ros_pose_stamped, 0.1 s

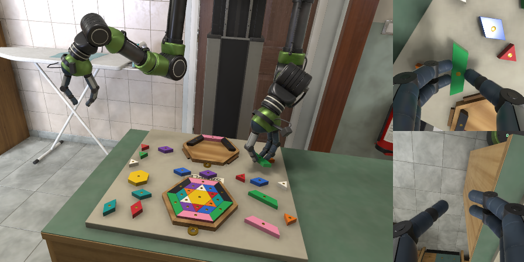R 395 -478 979, 0 0 -100, -23 97 0, 27, tips 0 -23 145, 12 22 147, -12 22 147. L 469 114 894, 1 1 -100, 58 -82 -1, 15, tips 0 16 145, 12 -16 147, -12 -16 147. Base. Camera 1164 7 1307, -89 -11 -45, -15 99 5
right_pose: {position: {x: 0.3948, y: -0.4779, z: 0.9788}, orientation: {x: 0.114, y: -0.994, z: 0.000, w: 0.001}}
right_gripper: {position: 0.0274}
right_thumb: {thumb_x: 0.0000, thumb_y: -0.0226, thumb_z: 0.1453}
right_index: {index_x: 0.0115, index_y: 0.0219, index_z: 0.1469}
right_middle: {middle_x: -0.0115, middle_y: 0.0218, middle_z: 0.1466}
left_pose: {position: {x: 0.4685, y: 0.1142, z: 0.8943}, orientation: {x: -0.953, y: -0.302, z: -0.005, w: 0.006}}
left_gripper: {position: 0.0154}
left_thumb: {thumb_x: 0.0000, thumb_y: 0.0163, thumb_z: 0.1451}
left_index: {index_x: 0.0115, index_y: -0.0162, index_z: 0.1466}
left_middle: {middle_x: -0.0115, middle_y: -0.0163, middle_z: 0.1467}
base: {forward: 0.0000, left: 0.0000, turn_left: 0.000}

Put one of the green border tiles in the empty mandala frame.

right_pose: {position: {x: 0.3947, y: -0.4780, z: 0.9787}, orientation: {x: 0.114, y: -0.993, z: -0.001, w: 0.001}}
right_thumb: {thumb_x: 0.0000, thumb_y: -0.0218, thumb_z: 0.1452}
right_index: {index_x: 0.0115, index_y: 0.0214, index_z: 0.1469}
right_middle: {middle_x: -0.0115, middle_y: 0.0225, middle_z: 0.1466}
left_pose: {position: {x: 0.4509, y: 0.0736, z: 0.8997}, orientation: {x: -0.996, y: -0.079, z: -0.022, w: 0.035}}
left_gripper: {position: 0.0006}
left_thumb: {thumb_x: 0.0000, thumb_y: 0.0102, thumb_z: 0.1432}
left_index: {index_x: 0.0115, index_y: -0.0113, index_z: 0.1454}
left_middle: {middle_x: -0.0115, middle_y: -0.0122, middle_z: 0.1451}
base: {forward: 0.0000, left: 0.0001, turn_left: 0.000}
